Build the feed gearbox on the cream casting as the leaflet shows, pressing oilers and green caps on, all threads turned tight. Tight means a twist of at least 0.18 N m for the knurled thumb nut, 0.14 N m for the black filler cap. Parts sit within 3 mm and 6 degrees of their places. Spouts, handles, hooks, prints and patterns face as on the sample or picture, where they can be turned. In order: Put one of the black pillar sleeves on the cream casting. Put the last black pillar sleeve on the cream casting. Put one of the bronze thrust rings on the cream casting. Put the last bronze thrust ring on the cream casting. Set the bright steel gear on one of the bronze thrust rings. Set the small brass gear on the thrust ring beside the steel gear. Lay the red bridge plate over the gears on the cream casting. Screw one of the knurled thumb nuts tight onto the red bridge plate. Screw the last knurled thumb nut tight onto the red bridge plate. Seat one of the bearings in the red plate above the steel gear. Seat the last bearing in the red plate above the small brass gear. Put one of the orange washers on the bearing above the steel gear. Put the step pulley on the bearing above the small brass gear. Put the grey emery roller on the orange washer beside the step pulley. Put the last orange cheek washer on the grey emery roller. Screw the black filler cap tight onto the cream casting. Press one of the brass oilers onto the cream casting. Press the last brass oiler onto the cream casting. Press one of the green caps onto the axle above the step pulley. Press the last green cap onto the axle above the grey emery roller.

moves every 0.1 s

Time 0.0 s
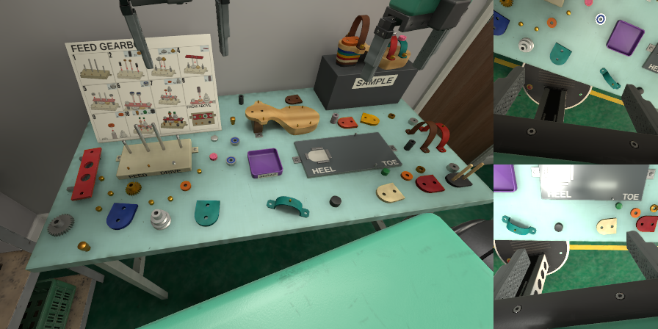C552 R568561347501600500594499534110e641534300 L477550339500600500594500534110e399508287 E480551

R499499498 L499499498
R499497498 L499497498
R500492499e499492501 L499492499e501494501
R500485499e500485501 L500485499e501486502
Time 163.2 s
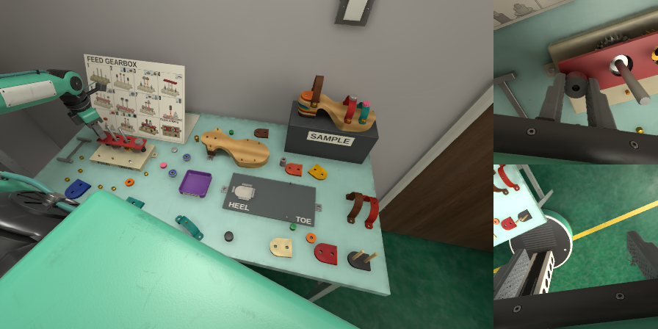C552 R643543280501600499589499454110e647518193 L366653398501600500569500427023e359562311 E527552

L501503498500554501500
L501503498500554500500
L501503498500553500500
L501503497500553501500
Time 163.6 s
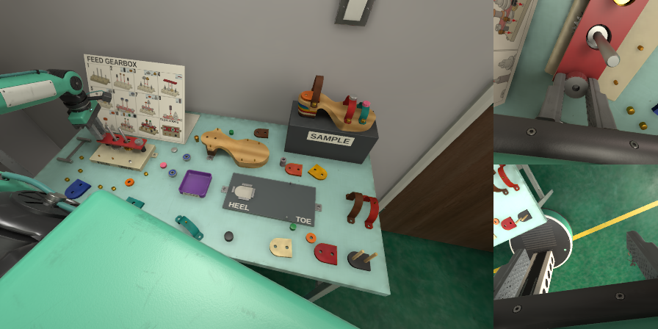C552 R643543280501600499589499454110e647518193 L366653398501600500496500400023e359563312 E527552

L501503497500554501500
L501503497500554500500
L501503497500553500500
L501503497500553500500
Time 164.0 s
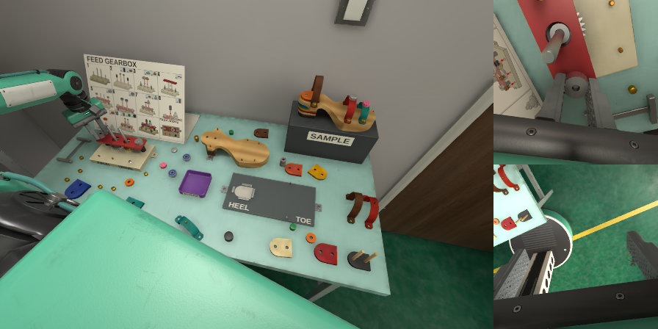C552 R643543280501600499589499454110e647518193 L366654398501600500434500425023e359563311 E527552

L501503497500554500500
L501503497500550501500
L501503497500532500500
L501503496500512500500
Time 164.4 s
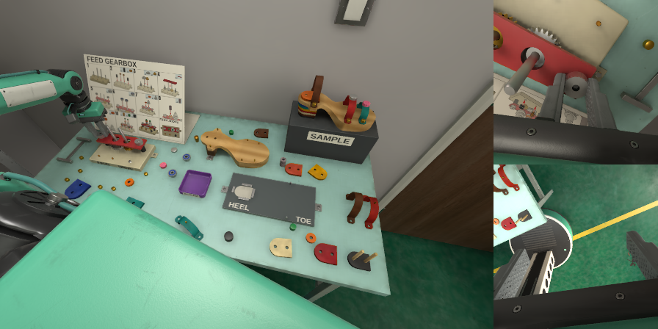C552 R643543280501600499589499454110e647518193 L366654398501600500400501491023e359563311 E527552

hold
hold
L501503496499501500510
L501503496499501500509
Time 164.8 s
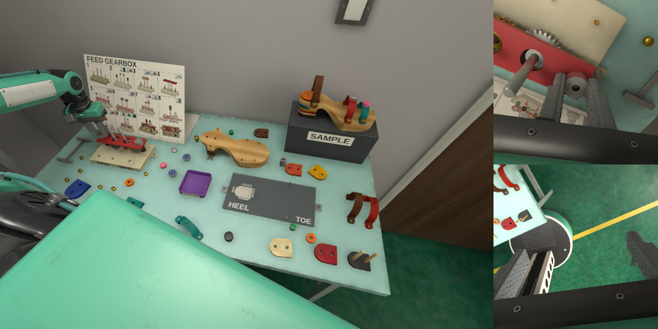C552 R643543280501600499589499454110e647518193 L366654397501600500400501493030e359563311 E527552

L500502498500500501500
hold
L501498499500488500500
L501497499500466499500
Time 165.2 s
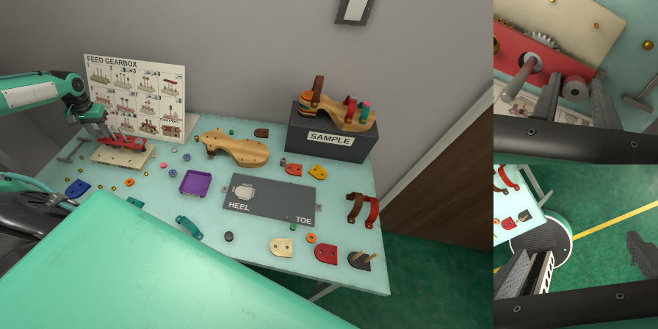C552 R643542280501600499589499454110e647518193 L366655397500600499401500486032e359563312 E527552

L500497499501450500500
L499497499501445500500
L500497499500444500500
L500497499500445500500
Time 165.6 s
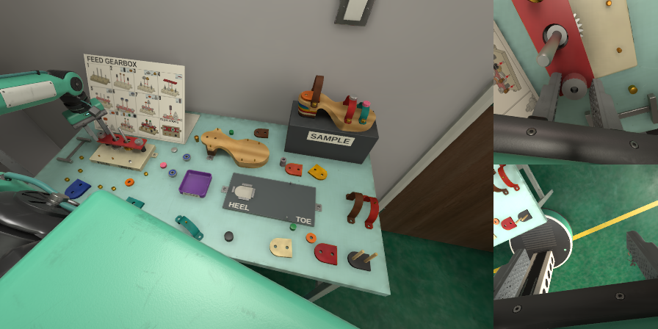C552 R643543280501600499589499454110e647518193 L366654397500600500440500420032e359563311 E527552

L500497499500445500500
L500498499500445500500
L500499499500445500500
L500499498500444500500
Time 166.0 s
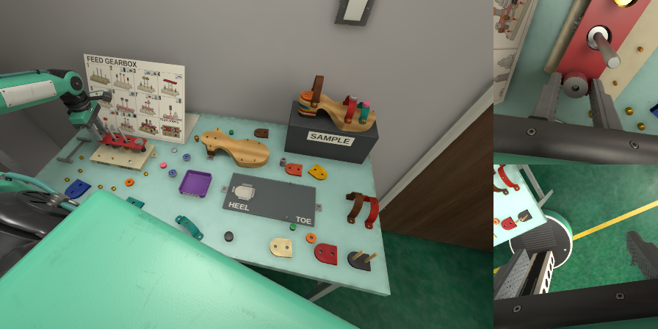C552 R643543280501600499589499454110e647518193 L366654397500600500518500402032e359563311 E527552

L501499498500444500500
L501498499500445500500
L500499499500445500500
L500499499500445500500
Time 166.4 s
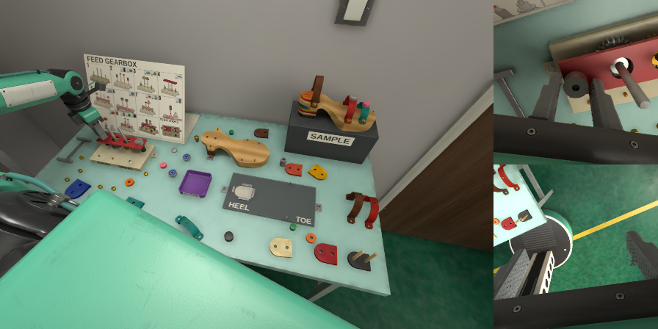C552 R643543280501600499589499454110e647518193 L366654397500600499585500447032e359563311 E527552

L500499499501444500500
L500498498501444500500
L500498498500444500500
L501499499500445499500
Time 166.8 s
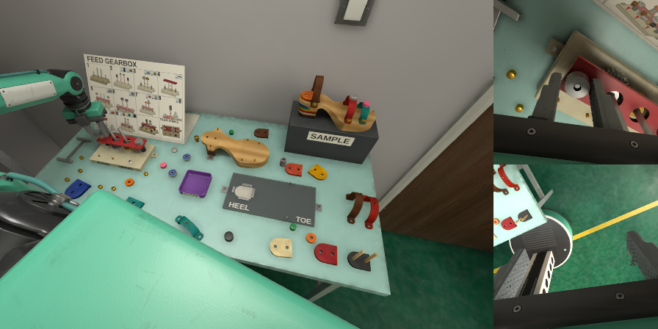C552 R643543280501600499589499454110e647518193 L366653397500600500598500518032e359562311 E527552

L501499499500445499500
L500499499500444500500
L500499499500444500500
L500499498500445500500
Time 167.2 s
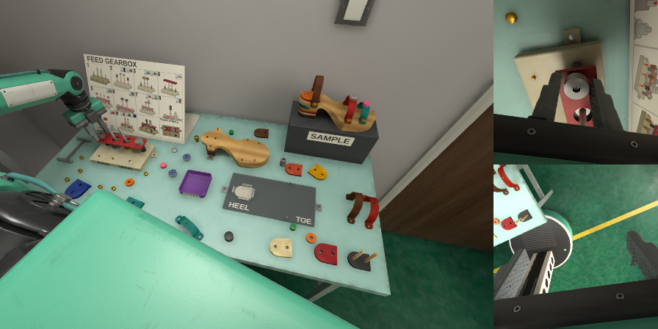C552 R643543280501600499589499454110e647518193 L366654397500600499544501590032e359563311 E527552

L500498498500444500500
L500498499501445500500
L500498499501445500500
L501499499500445500500
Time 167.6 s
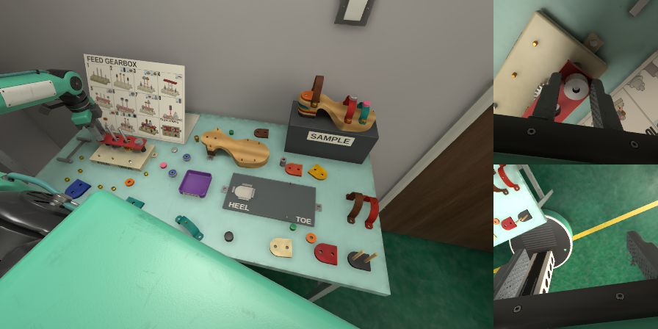C552 R643543280501600499589499454110e647518193 L366653397500600500463500593032e359562311 E527552

L501499499500445500500
L500499499500444500500
L500498499500457500500
L500499498500479500500
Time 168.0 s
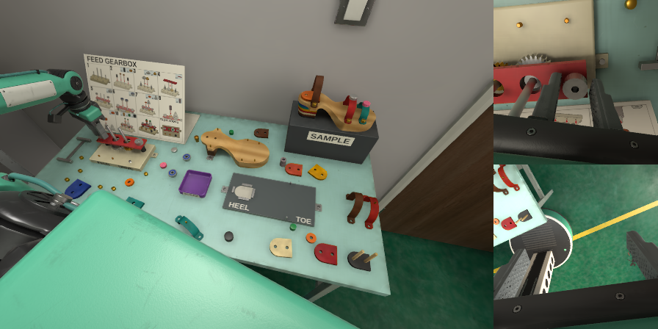C552 R643543280501600499589499454110e647518193 L366654397500600499412501547032e359563311 E527552

L500499498
hold
L501498499500500500482
hold
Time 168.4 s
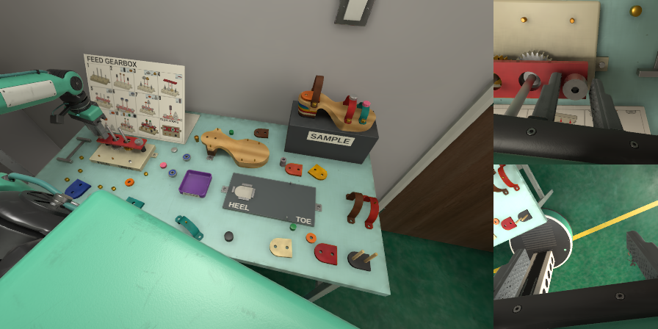C552 R643543280501600499589499454110e647518193 L366654397500600499407501537026e359563311 E527552

hold
hold
L500499499500513500500
L500499499500535500500
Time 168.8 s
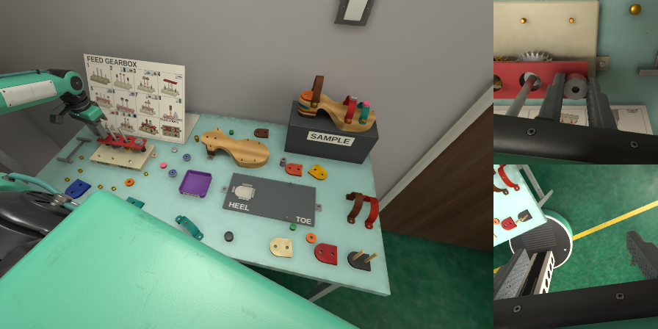C552 R643543280501600499589499454110e647518193 L366654397500600499410501544024e359563311 E527552

L500499499501550500500
L500499499500555500500
L501499499500556500500
L501499498500555500500
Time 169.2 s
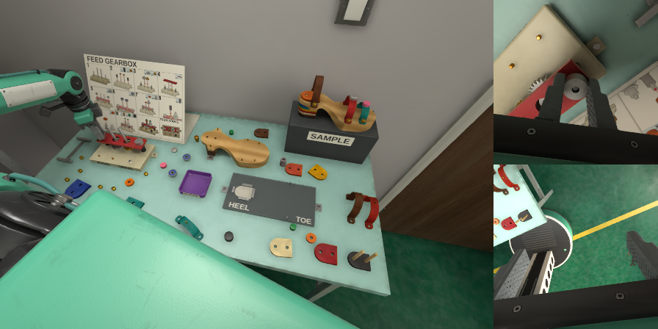C552 R643543280501600499589499454110e647518193 L366654397500600499458501591024e359563311 E527552

L501499498500555500500
L501499498500555500500
L501499498500556500500
L501499498500556500500
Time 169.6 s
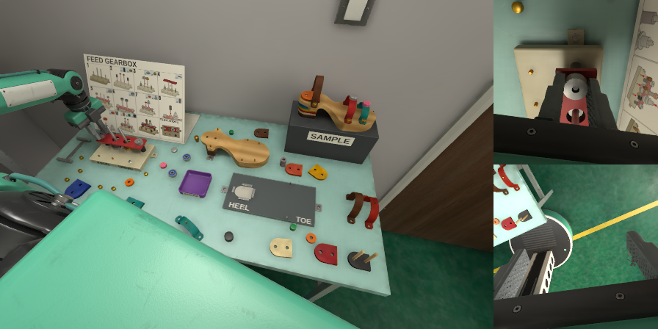C552 R643543280501600499589499454110e647518193 L366654398500600499548500588024e359563311 E527552

L501499497500556500500
L501499497500556500500
L501499497500555500500
L500499497500555500500
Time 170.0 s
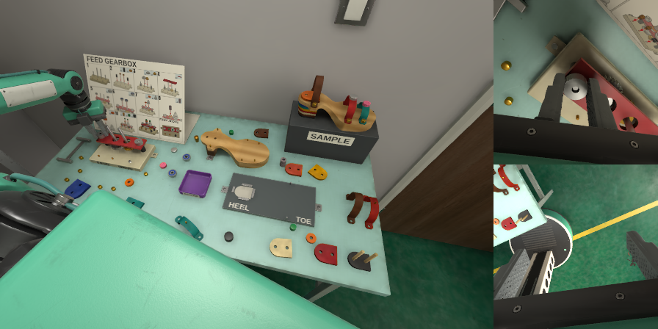C552 R643543280501600499589499454110e647518193 L366654398500600500597500524024e359563311 E527552

L500499497500556500500
L500499497500556500500
L500499497500556500500
L499499497500556500500
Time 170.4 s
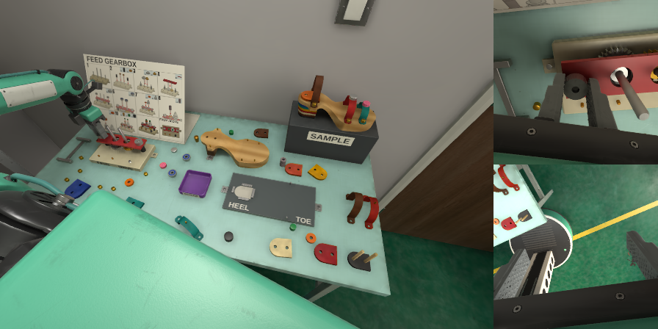C552 R643543280501600499589499454110e647518193 L366654398500600500583500444024e359563311 E527552

L499499497500555500500
L499499497500555500500
L499499497500555500500
L499499497500556501500
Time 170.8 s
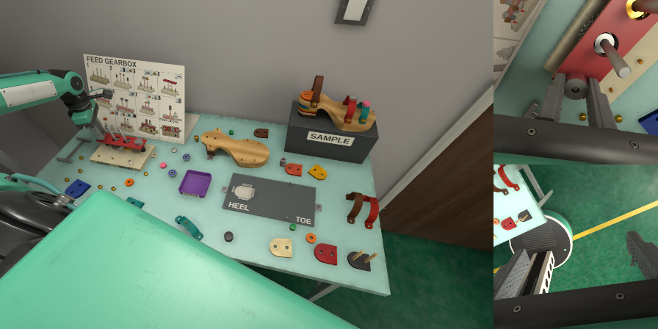C552 R643543280501600499589499454110e647518193 L366654397501600500514500401024e359563311 E527552

L499499498500556501500
L498499498500555500500
L498499498500555500500
L498499498500556501500
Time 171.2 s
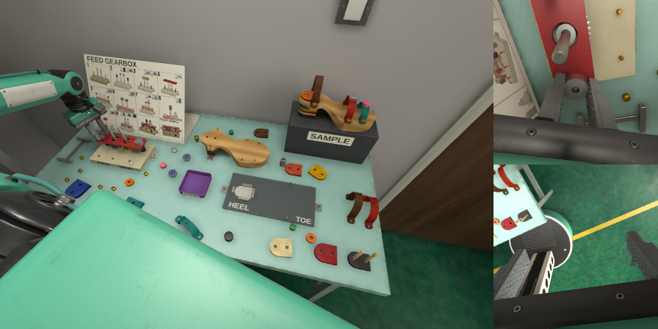C552 R643543280501600499589499454110e647518193 L366654397501600499436500423024e359563311 E527552

L499499499500556501500
L499499499500555500500
L499499499501543500500
L499499499501521500500
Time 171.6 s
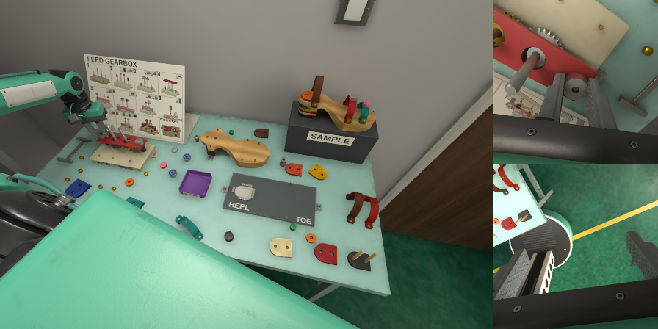C552 R643543280501600499589499454110e647518193 L366654397501600499401501488024e359563312 E527552

L499499499500506500500
hold
hold
L500499499500499500510
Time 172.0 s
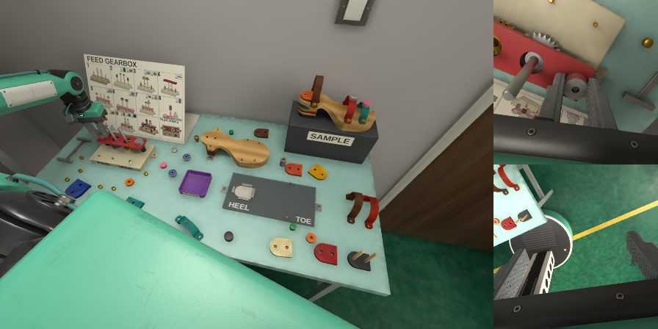C552 R643543280501600499589499454110e647518193 L366654397501600499400501493024e359563312 E527552

L500499499501499500508
L500499499501500500500
hold
L500498499500488500500
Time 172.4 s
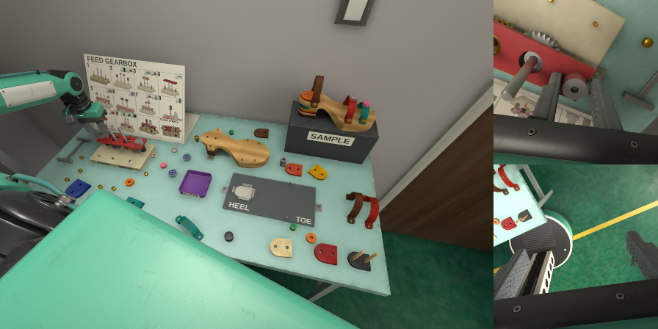C552 R643543280501600499589499454110e647518193 L366654397501600500400501491032e359562311 E527552

L500498499500465500500
L500499499500450500500
L500499498500445500500
L501499498500445500500
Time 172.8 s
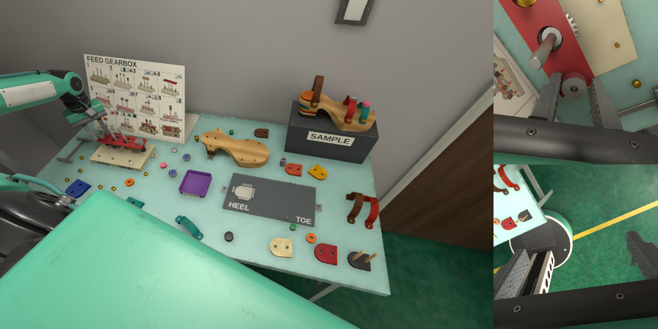C552 R643543280501600499589499454110e647518193 L366654397501600500424500435032e359562311 E527552

L501498499500444500500
L500498499500445500500
L500499499500444500500
L500499499500445500500
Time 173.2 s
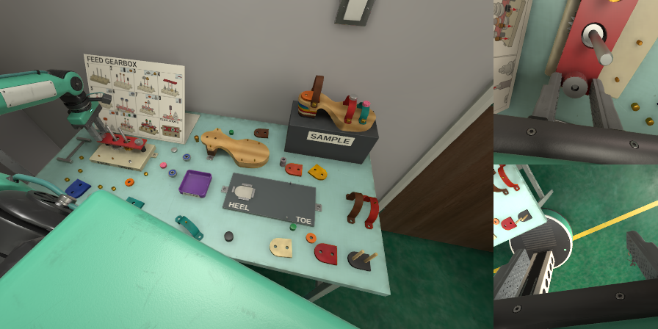C552 R643543280501600499589499454110e647518193 L366654397500600500498500400032e359563311 E527552

L500499499500444500500
L500498498500445500500
L501498498500445500500
L501498499500444500500
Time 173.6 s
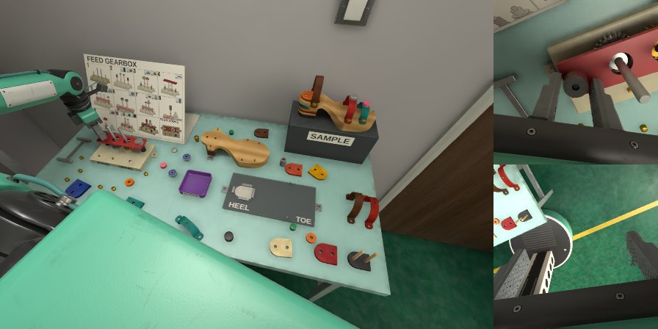C552 R643543280501600499589499454110e647518193 L366654397500600500572500431032e359562311 E527552

L500499499500444500500
L500499499501445500500
L500499498501445500500
L500499498500444500500
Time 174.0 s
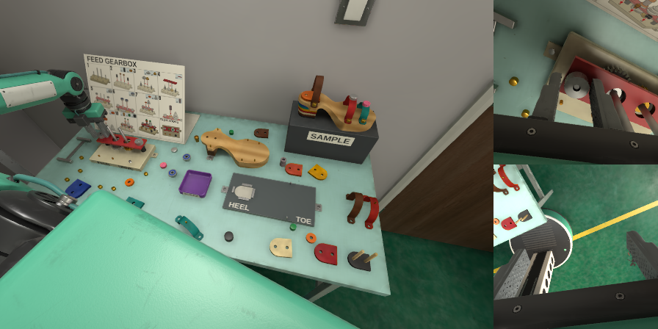C552 R643543280501600499589499454110e647518193 L366654397500600500598500517032e359562311 E527552

L500499499500444500500
L501498499500445500500
L501498499500444499500
L500499498501444499500
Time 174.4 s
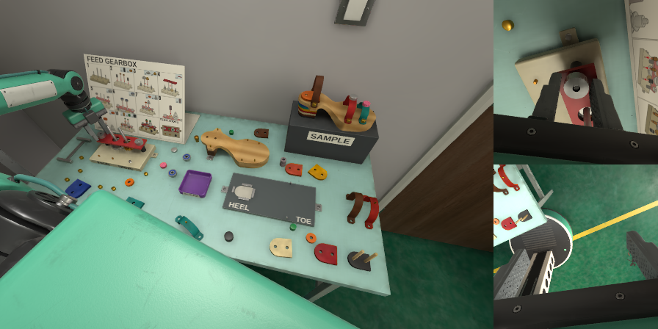C552 R643543280501600499589499454110e647518193 L366654397500600499562501579032e359563311 E527552

L500499498501444500500
L500498499500445500500
L501498499500445500500
L500499499500445500500
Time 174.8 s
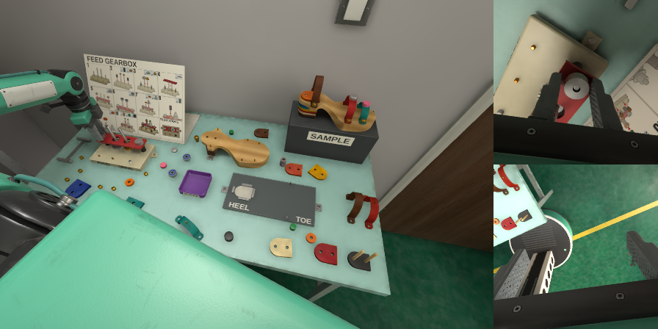C552 R643543280501600499589499454110e647518193 L366654397500600499473501596032e359563311 E527552

L500499499500445500500
L500499499500444500500
L500498498500444500500
L500498498500457500500
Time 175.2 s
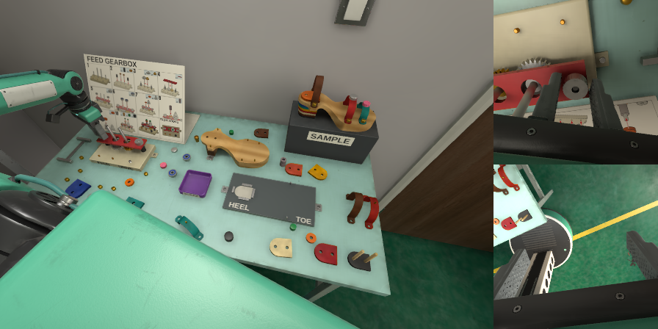C552 R643543280501600499589499454110e647518193 L366654397501600499416501554032e359563311 E527552

L500499499501479500500
L501499499
hold
L500498499500500500482
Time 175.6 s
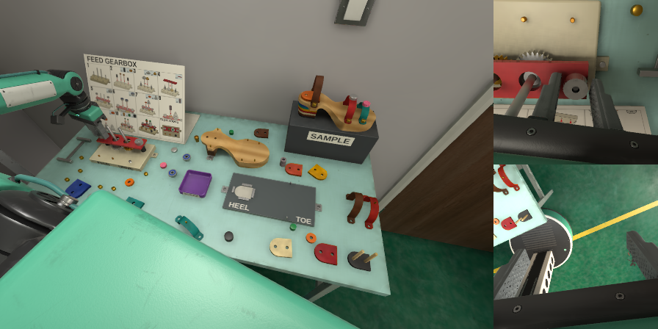C552 R643543280501600499589499454110e647518193 L366654397501600500407501537032e359562311 E527552

hold
hold
hold
L500499499500513500500
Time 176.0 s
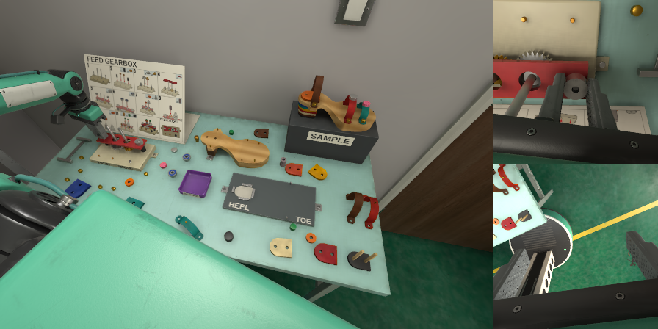C552 R643543280501600499589499454110e647518193 L366654397501600500408501539024e359563311 E527552

L500499499500535500500
L500499499500550500500
L500499499500554500500
L500499498500555500500
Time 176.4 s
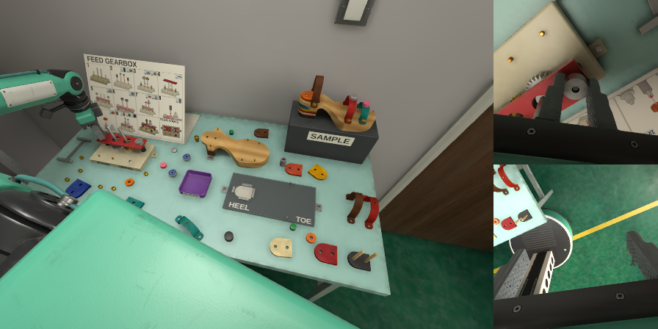C552 R643543280501600499589499454110e647518193 L366654397501600499458501591024e359563311 E527552

L501499498500555501500
L501499498500556501500
L501499498500556500500
L501499498500556500500
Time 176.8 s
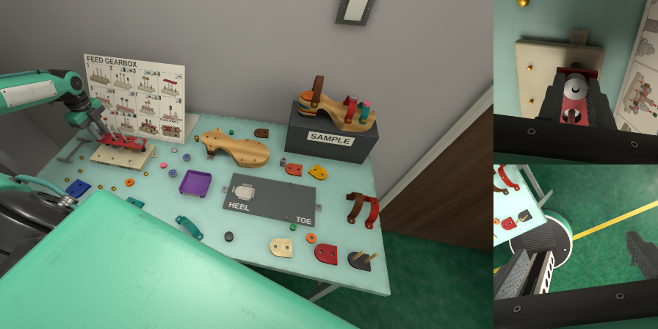C552 R643543280501600499589499454110e647518193 L366654397500600499538500592024e359563311 E527552

L501499497500556500500
L501499497500556500500
L501499497500556500500
L500499497500556500500
